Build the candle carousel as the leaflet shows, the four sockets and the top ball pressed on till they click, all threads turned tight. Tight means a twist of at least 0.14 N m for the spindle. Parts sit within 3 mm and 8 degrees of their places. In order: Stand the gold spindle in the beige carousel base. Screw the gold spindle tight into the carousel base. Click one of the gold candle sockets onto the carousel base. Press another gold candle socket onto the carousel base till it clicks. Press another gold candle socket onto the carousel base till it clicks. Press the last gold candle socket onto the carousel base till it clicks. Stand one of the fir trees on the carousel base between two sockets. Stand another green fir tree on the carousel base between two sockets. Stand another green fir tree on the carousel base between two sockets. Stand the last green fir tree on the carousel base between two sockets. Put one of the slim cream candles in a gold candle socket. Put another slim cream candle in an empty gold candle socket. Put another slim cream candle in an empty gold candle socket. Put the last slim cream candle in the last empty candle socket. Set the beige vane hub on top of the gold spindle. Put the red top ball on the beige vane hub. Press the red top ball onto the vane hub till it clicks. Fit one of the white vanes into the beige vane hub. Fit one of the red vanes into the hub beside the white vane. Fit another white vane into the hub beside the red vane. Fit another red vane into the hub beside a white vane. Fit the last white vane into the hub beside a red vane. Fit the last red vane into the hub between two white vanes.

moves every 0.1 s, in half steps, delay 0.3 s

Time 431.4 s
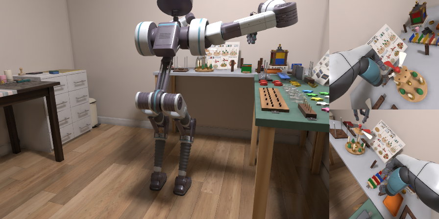C515 R674494727500600500491500600024t521536653i534580654m509580654e667462592 L586495810505600506425507435007t521462653i524422655m509447590e462496803

L413498561506528502500e413512488
L409504564505530504500m499499501e416514485
L410510562505530504500e421516483
L416524558505532504500e426522480
L421538555505530504500
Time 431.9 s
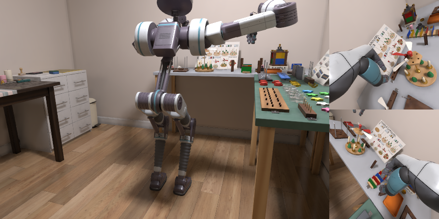C515 R674494727500600500491500600024t521536653i534580654m509580654e667462592 L567492824504599509413508452008t521462653i524422655m509446592e446497802

L427552551505530504500
L432566549505530504500
L435576546506530502500
L436582544505530504500
L437584542505530504500
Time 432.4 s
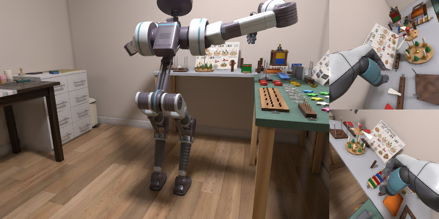C515 R674494727500600500491500600024t521536653i534580654m509580654e667462592 L547501838503599514403506478008t521462653i524422655m508445593e428503797

L439584543505532504500
L439584541505532504500e471526480
L441582542505530504500
L445572537505526504500
L454564532505522504500
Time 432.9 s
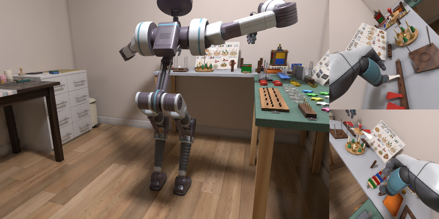C515 R674494727500600500491500600024t521536653i534580654m509580654e667462592 L530522850505598517400504506008t521462653i524422655m508445593e417514791

L465548525503518503500
L474536518501512503500
L488520510502506501500
hold
L500498500
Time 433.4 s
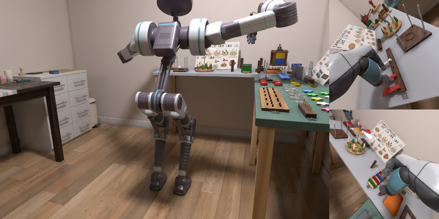C515 R674494727500600500491500600024t521536653i534580654m509580654e667462592 L519538858507598520404501527008t521462653i524422655m508445593e413519787

hold
hold
hold
L500506496
L500512489
L499520487
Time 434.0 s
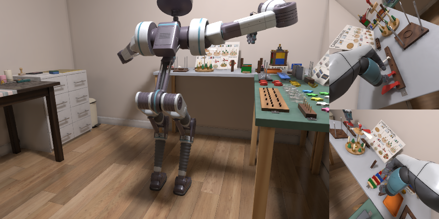C515 R674494727500600500491500600024t521536653i534580654m509580654e667462592 L517539859507598520404501528008t521462653i524422655m508445593e413520787

L499524487
L499530491
L500530496i500504499
L500526500t500496501i500507500e495504496
L500518500
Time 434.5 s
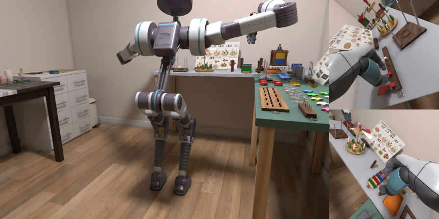C515 R674494727500600500491500600024t521536653i534580654m509580654e667462592 L517544856507598520404501528008t521462653i524422655m508445593e411522786

L500508500t500496500i501505500
Lt500494500i501507500
Lt500498499i500503499
Lt501494498i501506497m501500499
Lt501490497i502509496m501501496
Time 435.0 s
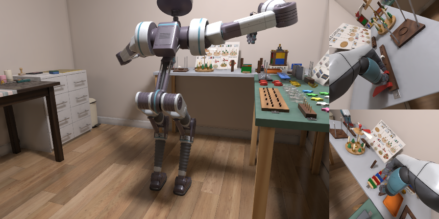C515 R674494727500600500491500600024t521536653i534580654m509580654e667462592 L517548856507598520404501528001t521459654i524428656m508445593e410524785

Lt501488496i502511496
L500494500t501489497m500500496
L500490500m500500496
L500482500m500500496
L500476500
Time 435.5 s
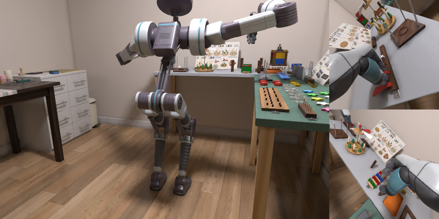C515 R674494727500600500491500600024t521536653i534580654m509580654e667462592 L517548856507598520404501528000t521457653i525430655m509446589e410524785

L500474500t502490497m500500496
L500474500
L500480500m500500496
L500484500
Lm500499497
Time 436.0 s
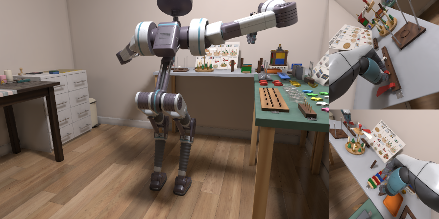C515 R674494727500600500491500600024t521536653i534580654m509580654e667462592 L517543856507598520404501528000t521457653i525430655m509446583e410522785

hold
L500500500
hold
L500496500
L500484500500494500500
L502466501500488500500
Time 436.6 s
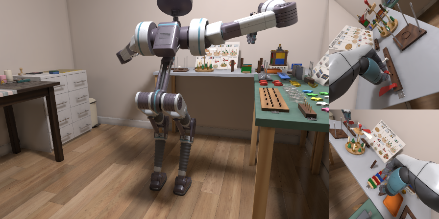C515 R674494727500600500491500600024t521536653i534580654m509580654e667462592 L517541856507598520404501528000t521457653i525430655m509445579e411521786

L501446498502480501500
L501430498502476501500
L501410498503470499500e489458506
L500400500503466499500e491452507
L500392500503462499500e496450509
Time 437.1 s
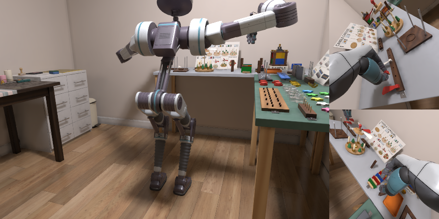C515 R674494728500600500491500600024t521536653i534580654m509580654e667462592 L517533856504598521402500518000t521457653i525430655m509445579e410519786

L503392499503462499500e506450513
L503394499503462499500e510448514
L503392499503462499500e517444517
L502392501502462501500e521444517
L503394499502462501500e527440519
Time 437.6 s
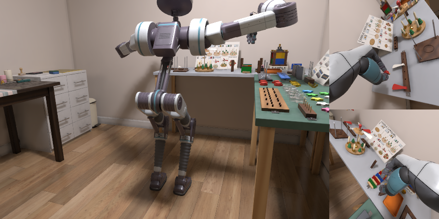C515 R674494727500600500491500600024t521536653i534580654m509580654e667462592 L517507856498597523401501487000t521457653i525430655m509445579e409507789

L511404494503462499500
L521418484503462499500
L534434472504460501500
L547452460504460501500
L565472448504462501500
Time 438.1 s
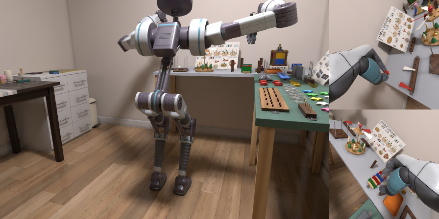C515 R674494727500600500491500600024t521536653i534580654m509580654e667463592 L518480855491597523411502454000t521457653i525430655m509445579e415493793

L575486439502462501500
L583496435502462501500e573470522
L584498431502462501500e571450516
L585500430502462501500e567420509
Re500500500 L585498430502462501500e565394499
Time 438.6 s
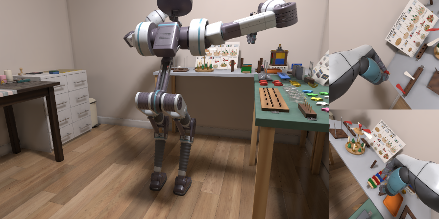C515 R674494727500600500491500600024t521536653i534580654m509580654e667463592 L532471843484597520432504426000t521457653i525430655m509445579e428484798

L585498430503462499500e567384492
L584502431503462499500e575380484
L581508434503462499500e584384476
L578514436502462501500t503490497m500499500e589388470
L575530439503462499500e595412470
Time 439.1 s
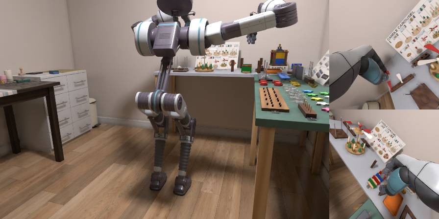C515 R674494727500600500491500600024t521536653i534580654m509580654e667463592 L554472825478596515461506408000t521457653i525430655m509445579e445463799

L572538442503462499500e600426468
L568552447501464498500e600442468
L562556451501466498500e593456469
L552556460503472499500e584486481
L542552469502478501500e572508491
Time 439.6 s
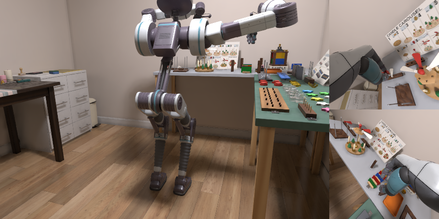C515 R674494727500600500491500600024t521536653i534580654m509580654e667462592 L573478809474596509494508400000t522457653i525430655m509444579e469437792

L532550482500486500500e553502490
L523544490500492500500e537490486
L515536495500496500500e523492490
L510530497
L508522501
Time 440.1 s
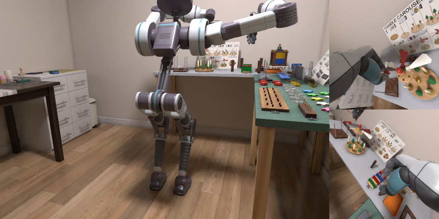C515 R674494728500600500491500600024t521536653i534580654m509580654e667463592 L584492801473596504515509401000t522457653i525430655m509444579e489433787

L506516502
L502510501
hold
hold
hold
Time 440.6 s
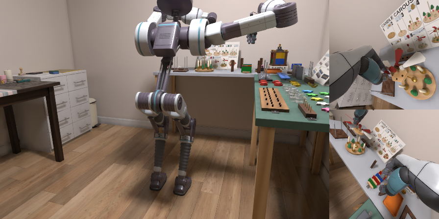C515 R674494728500600500491500600024t521536653i534580654m509580654e667463592 L587499800473596504516508402000t522457653i525430655m509444579e493433786

hold
L499502502499498497500
L499506502498498495500
L498508499496498494500
L498508499496498494500
L498508499496498494500
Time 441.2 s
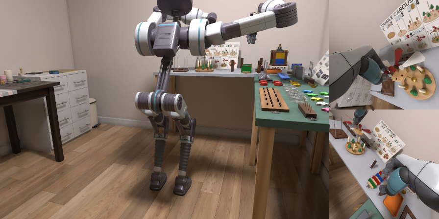C515 R674494727500600500491500600024t521536653i534580654m509580654e667463592 L587499800474596504516508402000t522457653i525430655m509444579e493434787

L498508499498498495500
L500508500
L500506500
L500506500
L500504500
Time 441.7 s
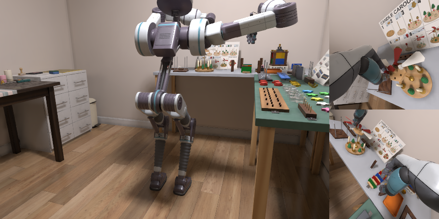C515 R674494727500600500491500600024t521536653i534580654m509580654e667463592 L586501800478598500518504402000t522457653i525430655m509444579e490436789

L500504500
L500506500
L500508500
L500508500
L500508500
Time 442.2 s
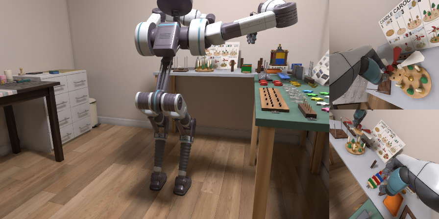C515 R674494727500600500491500600024t521536653i534580654m509580654e667463592 L586502800479598500519504402000t522457653i525430655m509444579e490437789

L500508500
L500508500
L500508500
L500506500
hold
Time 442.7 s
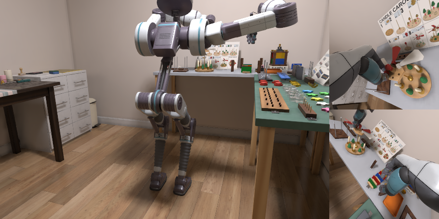C515 R674494727500600500491500600024t521536653i534580654m509580654e667463592 L586504800479598500519504402000t522457653i525430655m509444579e490438789

hold
L500500500500502500500
L499500502500504500500e496494499
L500500504500510500500e489494500
L500500504500516500500e484496502
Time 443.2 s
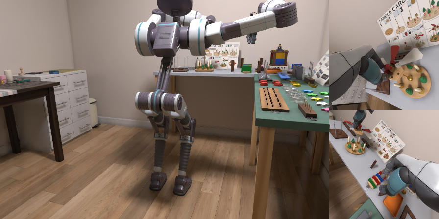C515 R674494727500600500491500600024t521536653i534580654m509580654e667463592 L587505800479598500518504402000t522457653i525430655m509444579e490439790

L500502504501522498500
L500500506501524498500
L500500506498530499500
L499500508498534499500
L501500509501536498500e459502508
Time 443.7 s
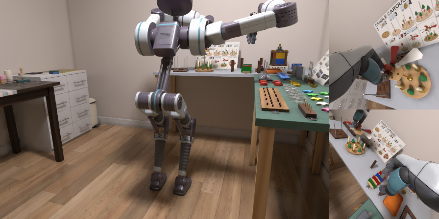C515 R674494727500600500491500600024t521536653i534580654m509580654e667462592 L587506801479598503505505400000t522457653i525430655m509444579e487438790

L503500510501538498500e457502507
L503500508501540498500e454506508
L503500510501540498500
L503500510498540499500
L503500508498540499500
